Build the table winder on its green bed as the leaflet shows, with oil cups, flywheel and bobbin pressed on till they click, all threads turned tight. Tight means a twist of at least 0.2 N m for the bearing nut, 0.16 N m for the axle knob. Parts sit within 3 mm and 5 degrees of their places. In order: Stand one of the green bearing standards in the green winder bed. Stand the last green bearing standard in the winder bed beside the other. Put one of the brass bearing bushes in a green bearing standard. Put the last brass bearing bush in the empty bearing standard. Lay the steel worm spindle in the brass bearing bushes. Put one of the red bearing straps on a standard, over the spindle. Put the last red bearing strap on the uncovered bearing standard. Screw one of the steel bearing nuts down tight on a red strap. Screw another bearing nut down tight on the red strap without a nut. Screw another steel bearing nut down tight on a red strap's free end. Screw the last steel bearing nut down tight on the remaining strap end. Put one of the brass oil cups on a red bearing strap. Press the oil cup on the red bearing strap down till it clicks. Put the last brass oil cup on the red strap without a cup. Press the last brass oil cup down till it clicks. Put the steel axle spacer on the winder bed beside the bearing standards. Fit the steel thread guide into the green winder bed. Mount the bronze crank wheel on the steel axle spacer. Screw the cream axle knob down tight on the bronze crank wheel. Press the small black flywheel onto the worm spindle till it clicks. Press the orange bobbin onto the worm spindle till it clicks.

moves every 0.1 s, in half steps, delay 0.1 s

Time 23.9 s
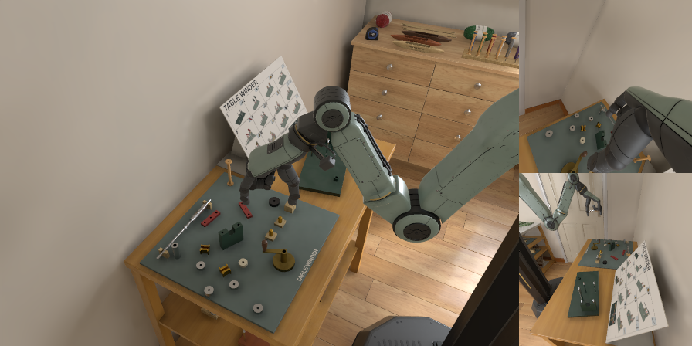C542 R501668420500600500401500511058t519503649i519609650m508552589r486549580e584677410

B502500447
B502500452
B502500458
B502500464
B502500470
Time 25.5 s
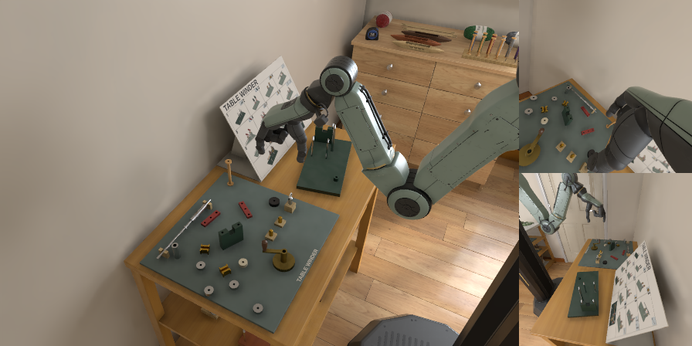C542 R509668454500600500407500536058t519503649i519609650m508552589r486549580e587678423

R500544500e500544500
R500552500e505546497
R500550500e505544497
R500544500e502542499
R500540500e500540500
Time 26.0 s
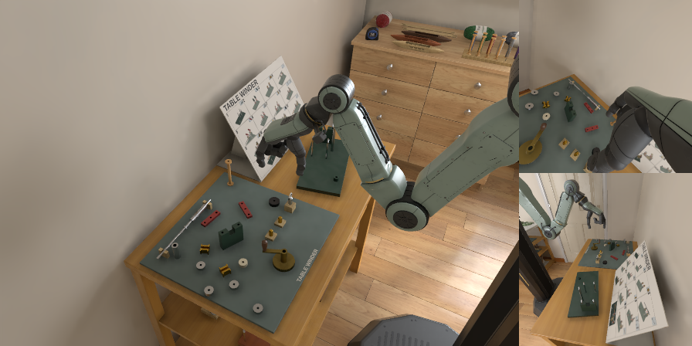C542 R509682454500600500407500535058t519503649i519609650m508552589r486549580e588691422

R500538500e500540500
R500530500e493536504
R502514501e490524506
hold
hold
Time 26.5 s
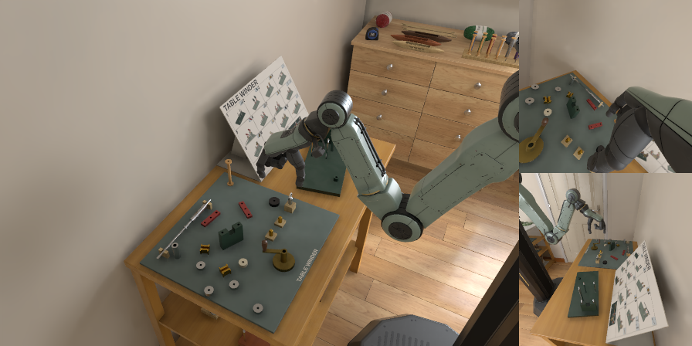C542 R509689454500600500407500536058t519503649i519609650m508552589r486549580e587699423

hold
hold
R482508497498492501500t500498500i500502500
R466516495495484503500
R456520494491478502500
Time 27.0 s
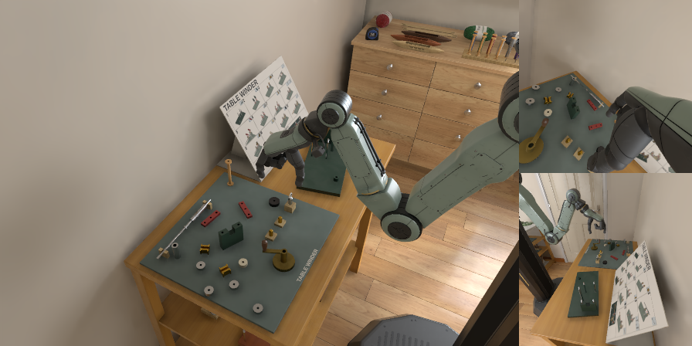C542 R507690454499600498405500531060t519502649i519610650m508552589r486549580e586698424

R452524493489472501500
R446528493487464503500
R444530493484460504500
R441532494482458503500
R441534494483456502500
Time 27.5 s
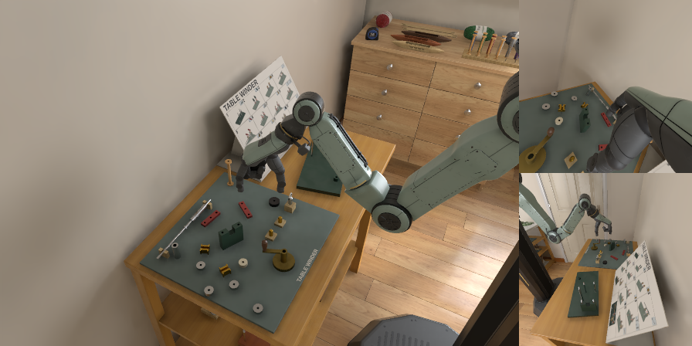C542 R494697452501599488400501504061t519502649i519610650m508552589r486549580e581695429

R446532493484458500500
R448532494486460498500
R452532495488464499500
R454530494488468499500
R458528493490474497500
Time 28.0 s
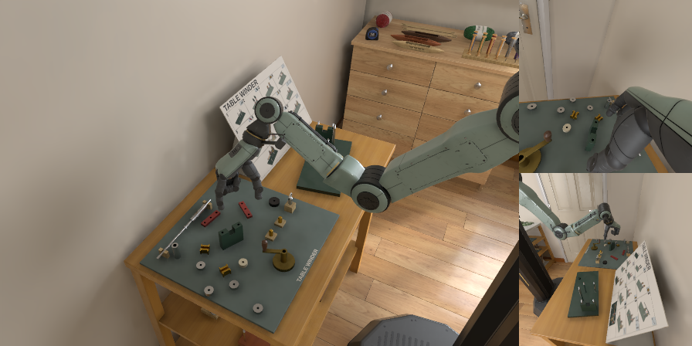C542 R480706449511596475407501465061t519502649i519610650m508552589r486549580e568685437

R462526494492478498500
R468522495494482498500
R474518497496488499500
R486510498499494502500
hold
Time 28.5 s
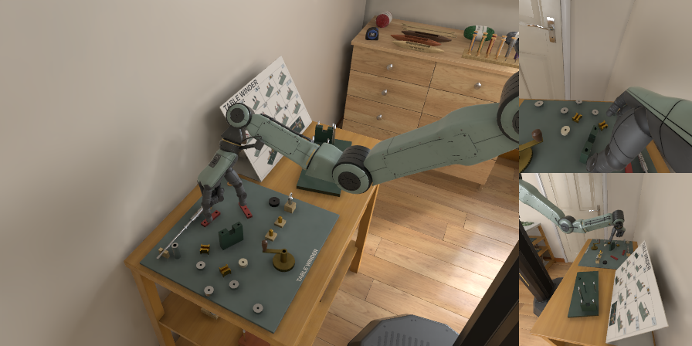C542 R470713448520594471416501446061t519502649i519610650m508552589r486549580e555672442

hold
hold
hold
R498502501
hold
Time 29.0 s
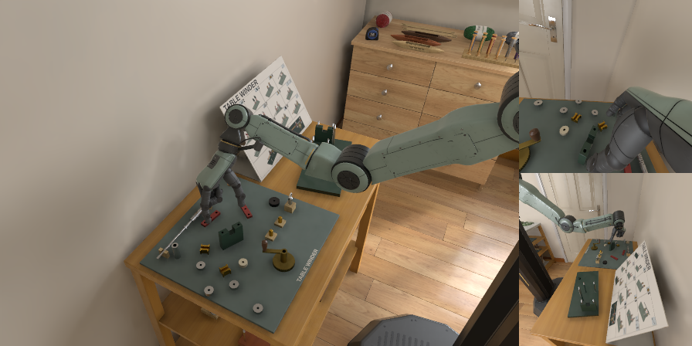C542 R470713448518594472416500446061t519502649i519610650m508552589r486549580e556673442

hold
hold
R503512497
R506524493
R507532490
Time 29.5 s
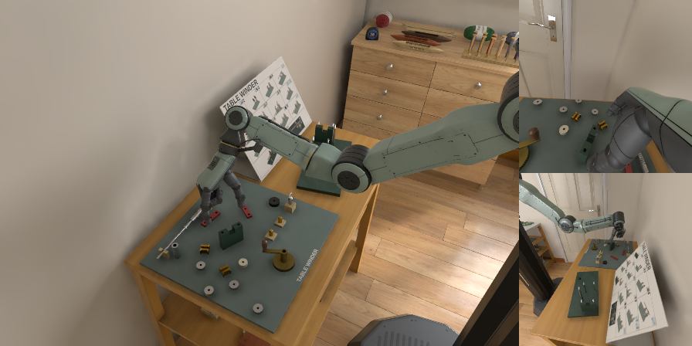C542 R470715447518594472416500446061t519502649i519610650m508552589r486549580e556673442

R508536488498500499500
R510538488
R507534490
R507528491
R506524493
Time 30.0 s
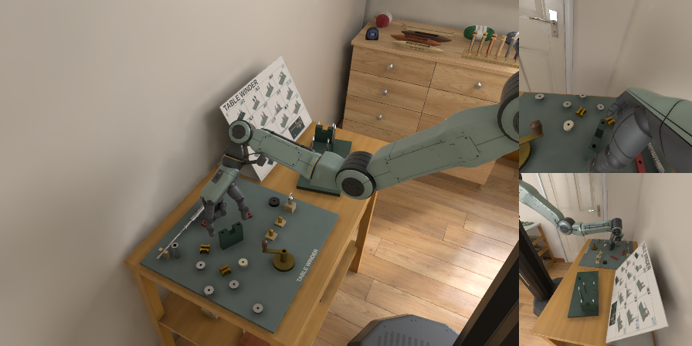C542 R472725444519594471416500446061t519502649i519610650m508552589r486549580e559677440

R504518495
R501512496
R501506498
hold
hold
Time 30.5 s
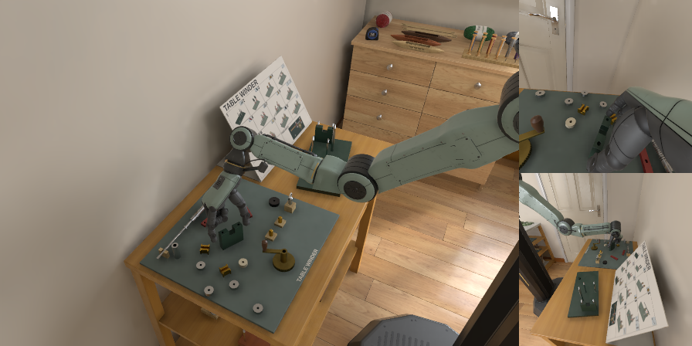C542 R473728443519594471416500446060t519502649i519610650m508552589r486549580e560678439

Rt500502500
Rt500505500i500496500
hold
Rt500505500
Rt500504500i500496500
Rt500504500
Rt500504500i500496500
Rt500504500i500496500
Rt500504500i500496500
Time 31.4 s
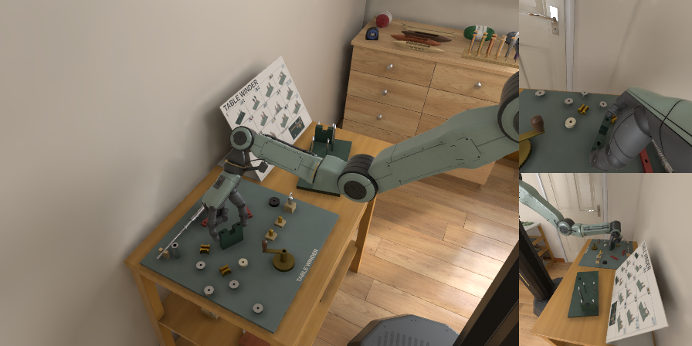C542 R473728443519594471416500446048t519510649i519603650m508552589r486549580e560678439

Rt500499500i500496500
Ri500496500
Rt500507500i500494500
Rt501524498i502479498m500500497r500500497
Rt503539493i504465493m500500496
Rt503542491i505461490m500500496r500500496
Rt503543490i505458489m500500496r500500497
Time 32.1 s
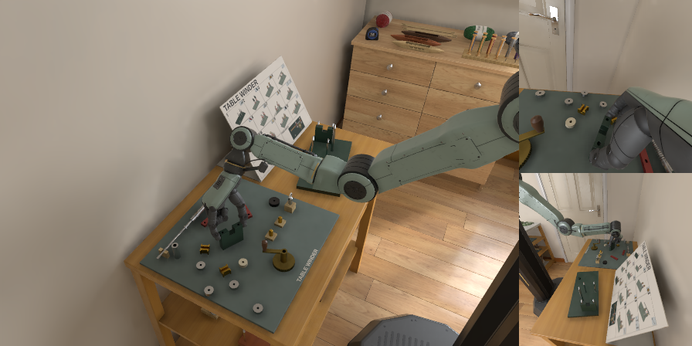C542 R473728443519594471416500446043t519513649i519598650m508552587r486549577e560678439

R500496500m500500496r500500497
R500484500m500500496r500501497
R503470503500502500500i507459490m500500496r500501497
R512454516
R526444532500502500500m500500497r500501497
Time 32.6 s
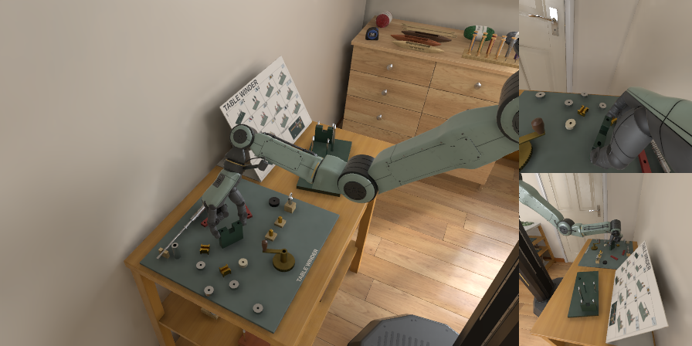C542 R473724444519594471416500446042t519514649i520597650m508552580r486550572e561679439

R543444553500508500500
R557454572501514498500m500501498r500501497
R566460585499520498500
R571462588498522499500
R575466589500524500500t506543490m500501499r500501499
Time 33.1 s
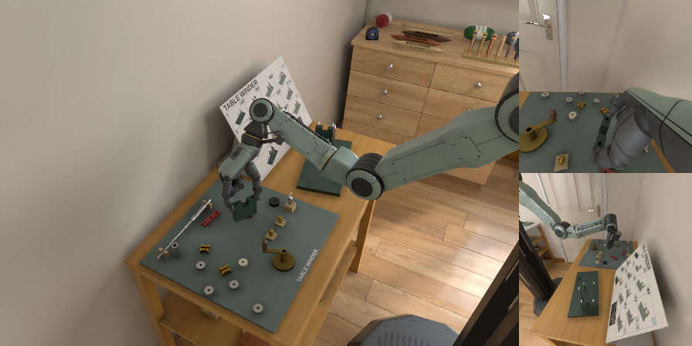C542 R487712462514594469409500458043t518514649i521597650m508553577r486551568e571683446

R575468589501526498500
R574472591499526498500
R574472593499528498500
R574474593501528498500
R574476591500528500500
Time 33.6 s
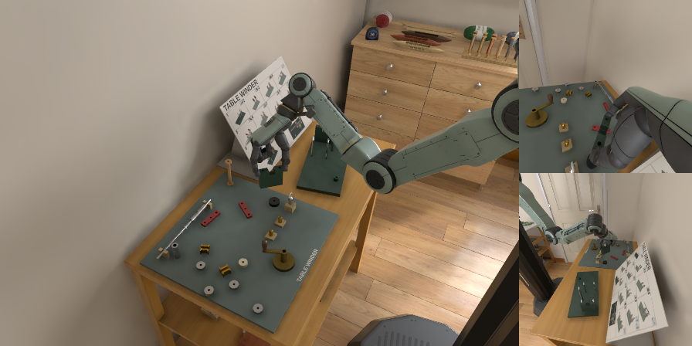C542 R508704487506594466401500483043t518514649i521597650m508554576r486552567e584685455

R574476591500530500500t507543490
R576476592501528498500
R574478591501526498500
R574480591501526498500
R573484589501524498500
